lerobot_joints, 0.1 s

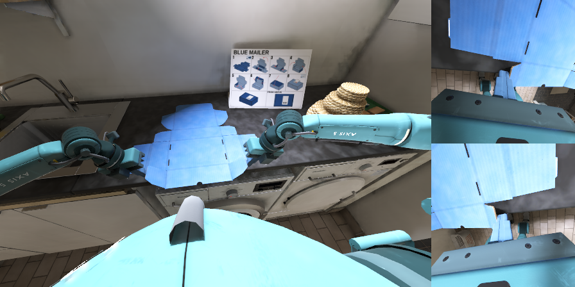R joints 84 61 -100 123 -101 59 -116, 394 -171 45, 14 31 -94, 2 -95 -31, 0. L joints 56 63 -68 121 -104 71 -125, 401 194 43, 15 -31 -94, -2 -95 31, 0. Torso joints 480. Base. Head -8 47. Camera 107 -11 478, 67 -9 -73, -14 -99 0
{"right_j1.pos": 83.8, "right_j2.pos": 60.7, "right_j3.pos": -100.4, "right_j4.pos": 123.0, "right_j5.pos": -100.7, "right_j6.pos": 58.6, "right_j7.pos": -116.2, "right_grip.pos": 0, "left_j1.pos": 56.3, "left_j2.pos": 62.6, "left_j3.pos": -68.4, "left_j4.pos": 121.4, "left_j5.pos": -104.2, "left_j6.pos": 70.5, "left_j7.pos": -124.6, "left_grip.pos": 0, "t1.pos": 480.4, "forward.pos": 0.0, "left.pos": 0.0, "turn_left.pos": 0.0, "pan.pos": -8.0, "tilt.pos": 47.1}

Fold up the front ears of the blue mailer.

{"right_j1.pos": 85.3, "right_j2.pos": 57.5, "right_j3.pos": -99.8, "right_j4.pos": 123.5, "right_j5.pos": -99.2, "right_j6.pos": 58.5, "right_j7.pos": -113.2, "right_grip.pos": 0, "left_j1.pos": 59.3, "left_j2.pos": 59.6, "left_j3.pos": -69.5, "left_j4.pos": 122.1, "left_j5.pos": -103.2, "left_j6.pos": 71.1, "left_j7.pos": -121.2, "left_grip.pos": 0, "t1.pos": 479.3, "forward.pos": 0.0, "left.pos": -0.1, "turn_left.pos": 0.0, "pan.pos": -8.2, "tilt.pos": 46.9}
